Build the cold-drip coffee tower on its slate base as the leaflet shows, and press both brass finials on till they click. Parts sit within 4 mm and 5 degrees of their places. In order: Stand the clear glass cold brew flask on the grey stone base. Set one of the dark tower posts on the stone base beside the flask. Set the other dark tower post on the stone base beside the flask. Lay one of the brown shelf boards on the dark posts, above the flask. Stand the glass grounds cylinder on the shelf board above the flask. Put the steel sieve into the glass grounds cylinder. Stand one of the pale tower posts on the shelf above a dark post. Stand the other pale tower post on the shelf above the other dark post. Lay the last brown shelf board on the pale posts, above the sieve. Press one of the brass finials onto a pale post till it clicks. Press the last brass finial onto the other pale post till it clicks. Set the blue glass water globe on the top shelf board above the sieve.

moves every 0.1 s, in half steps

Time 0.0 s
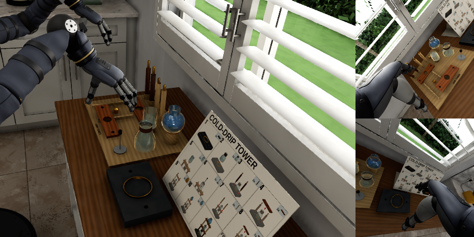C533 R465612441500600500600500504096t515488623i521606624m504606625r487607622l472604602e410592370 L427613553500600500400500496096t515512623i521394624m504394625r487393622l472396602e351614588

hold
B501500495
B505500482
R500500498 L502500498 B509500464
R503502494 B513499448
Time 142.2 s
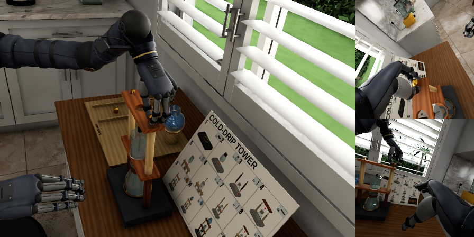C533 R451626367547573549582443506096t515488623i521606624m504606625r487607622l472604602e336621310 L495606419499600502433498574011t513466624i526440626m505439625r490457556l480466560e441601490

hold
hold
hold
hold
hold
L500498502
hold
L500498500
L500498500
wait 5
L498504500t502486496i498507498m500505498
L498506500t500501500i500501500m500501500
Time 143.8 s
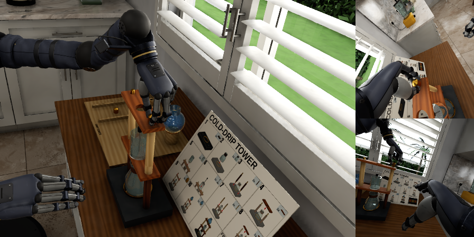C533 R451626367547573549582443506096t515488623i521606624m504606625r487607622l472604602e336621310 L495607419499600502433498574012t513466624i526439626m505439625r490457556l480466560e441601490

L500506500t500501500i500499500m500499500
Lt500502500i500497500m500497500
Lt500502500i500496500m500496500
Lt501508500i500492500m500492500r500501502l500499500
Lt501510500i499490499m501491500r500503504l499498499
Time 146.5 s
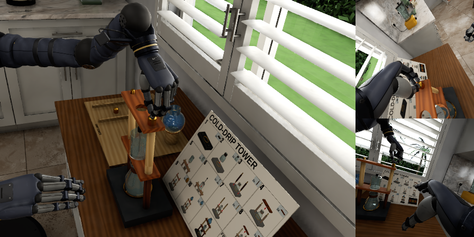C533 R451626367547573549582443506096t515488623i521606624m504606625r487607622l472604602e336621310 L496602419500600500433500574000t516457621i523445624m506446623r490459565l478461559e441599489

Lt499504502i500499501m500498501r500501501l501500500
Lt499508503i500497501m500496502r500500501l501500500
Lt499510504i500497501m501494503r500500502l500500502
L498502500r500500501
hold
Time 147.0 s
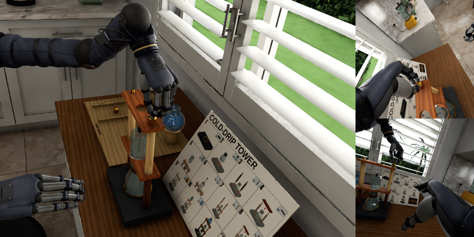C533 R451626367547573549582443506096t515488623i521606624m504606625r487607622l472604602e336621310 L495602419500600500433500574006t515464624i523443625m506442625r490460566l479461559e441599489

L500502502
L500502502
L500504500
L500506500
L500506500
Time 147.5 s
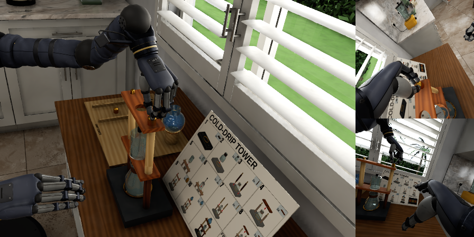C533 R451626367547573549582443506096t515488623i521606624m504606625r487607622l472604602e336621310 L495603419500600500433500574007t515464624i523443625m506442625r490460566l479461559e441600489

L500510500
L500518500
L500526502
L502534502
L504540502500500502500
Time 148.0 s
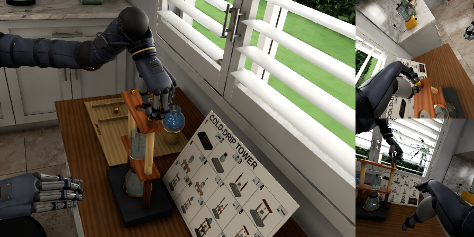C533 R450626367547573549582443506096t515488623i521606624m504606625r487607622l472604602e336621310 L495604419501600499433501574008t515465624i523442625m506441626r490460566l479461559e441602490

L506542499t501499500
L508544499
L508544499
L510536499t501496499m500503499e501508506
L510524501t501493498i500503499m500505498r500500498l500500499
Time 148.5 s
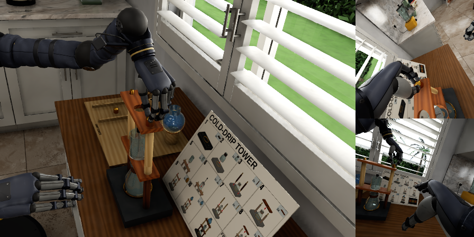C533 R450626367547573549582443506096t515488623i521606624m504606625r487607622l472604602e336621310 L494604419502600499433502574008t515464624i524441625m506440626r490460566l479461559e441602491

L510510501r500500497l500500498
L506498499l500500497
L502492498i499503499r500499498l500499498
L500492498m500504498
Lr500499499l500500499
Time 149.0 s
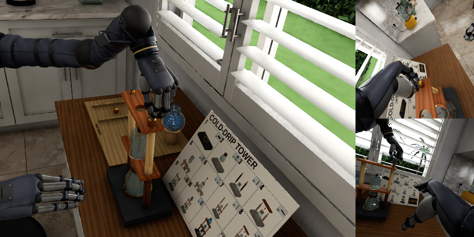C533 R451626367547573549582443506096t515488623i521606624m504606625r487607622l472604602e336621310 L495603419500600500433500574000t515459623i523444624m506445624r490459562l478460556e441600490

Lr500500498
Lr499499498l501500498
Lt500502500i500499500m500498500l501499499
Lt500510502i501492501m500491501r500500502l500500501
Lt500519502i501484501m500484501r500500503l501502503
Lt500520502i500484501m500484501r500499503l501502503
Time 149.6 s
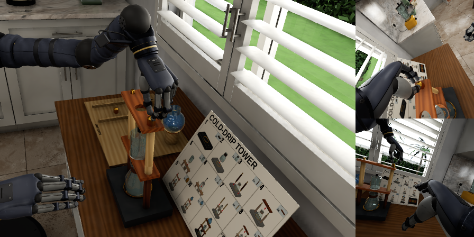C533 R451626367547573549582443506096t515488623i521606624m504606625r487607622l472604602e336621310 L495603419500600500433500574016t515467624i524436625m506436625r490459562l479461556e441599490

Lr500500502l500501502
Lr500500502
Ll500499501
Lr500501501
Lr500501501l500499501
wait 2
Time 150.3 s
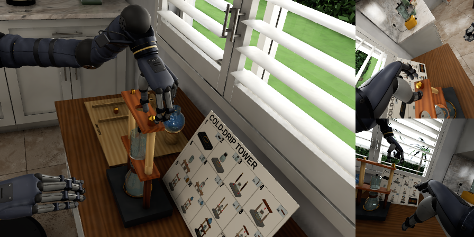C533 R451626367547573549582443506096t515488623i521606624m504606625r487607622l472604602e336621310 L496603419500600500433500574040t515481625i523426625m506426625r490459566l478461559e441599490

hold
L498508502
L498516502
L500518500
L500514500
L500510500
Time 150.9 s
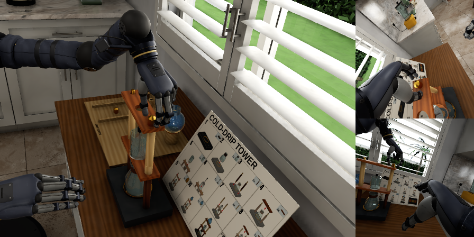C533 R451626367547573549582443506096t515488623i521606624m504606625r487607622l472604602e336621310 L495606419500600500433500574040t515481625i523426625m506426625r490459566l478461560e441602491

hold
hold
hold
Lt500494500i500505500m500505500
hold
Lt500495500i500505500m500505500
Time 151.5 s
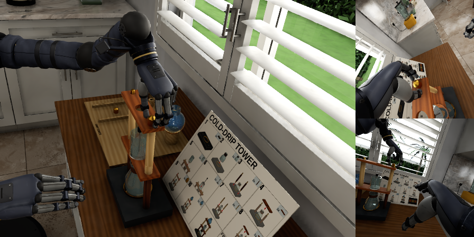C533 R451626367547573549582443506096t515488623i521606624m504606625r487607622l472604602e336621310 L495607419500600500433500574031t515476625i523430625m506430625r490459566l478461560e441602491

Lt500495500i500505500m500505500
Lt500495500i500505500m500505500
Lt500495500i500505500m500505500
Lt500495500i500505500m500505500
Lt500495500i500505500m500505500
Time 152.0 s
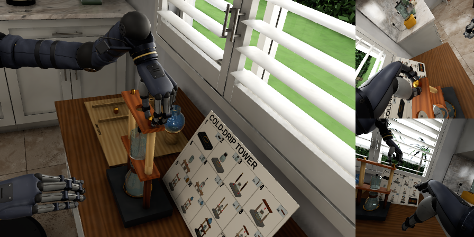C533 R451626367547573549582443506096t515488623i521606624m504606625r487607622l472604602e336621310 L495607419500600500433500574018t515470625i524437626m506437625r490459566l478461560e441602491

Lt500500499i500503500m500505500
Lt500495498i500502499m500501499
Lt501489497i499504498m500502498r500500498l501500498
Lt501483495i499505498m500504497r500500497
Li499506498m499506497r500500497l501500497
L498498500t501486496i499507498r500500497
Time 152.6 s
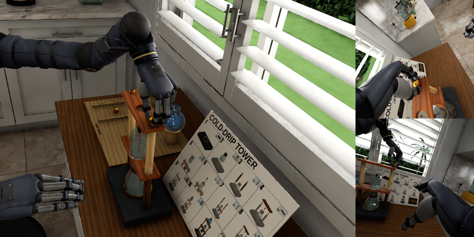C533 R451626367547573549582443506096t515488623i521606624m504606625r487607622l472604602e336621310 L495607419500600500433500574015t515468624i524438625m506438625r490460563l479461557e441602491

Lr500500497l501500498
Lr500500497l500500498
Lr500500497l500500498
hold
Li499508498r500499497l500499498
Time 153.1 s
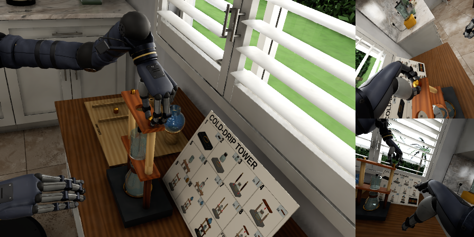C533 R451626367547573549582443506096t515488623i521606624m504606625r487607622l472604602e336621310 L495607419500600500433500574014t515468624i524438625m506438625r490460559l479460554e441602491

hold
hold
L500496502r500499499l500499499
L500494502
L498494500
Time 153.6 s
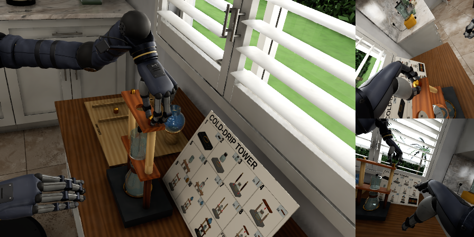C533 R451626367547573549582443506096t515488623i521606624m504606625r487607622l472604602e336621310 L495606419500600500433500574014t515468624i524438626m506439625r490458557l478459552e441602491

Li498508497r499499499l500499499
L498496500
hold
hold
L500498500
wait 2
L500502500t502490497i499506498m500504499
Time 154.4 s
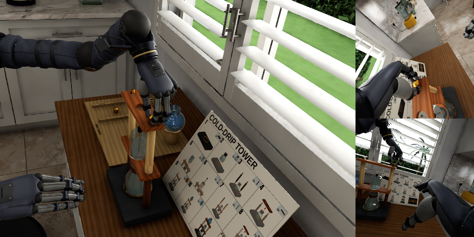C533 R451626367547573549582443506096t515488623i521606624m504606625r487607622l472604602e336621310 L495606419500600500433500574014t515468624i524438625m505439624r490457556l478458551e441602491

L500504500t501497499i500502499m500501499
L500504500t500501500i500499500m500499500
Lt500502500i500498500m500498500
Lt500503500i500497500m500497500
Lt500504500i500496500m500496500
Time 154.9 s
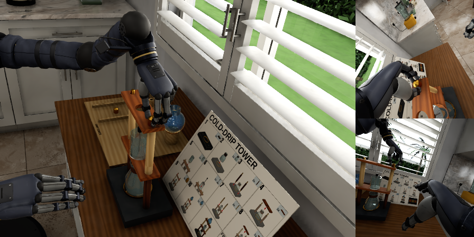C533 R451626367547573549582443506096t515488623i521606624m504606625r487607622l472604602e336621310 L495607419500600500433500574020t515471624i524436625m505436625r490457556l478458551e441602491

Lt500508500i500492500m500492500r500500503l501502503
Lr500501504l500501503
Lr500502507l500501504
Lm501498501r500500504
Lr500500503l501502504
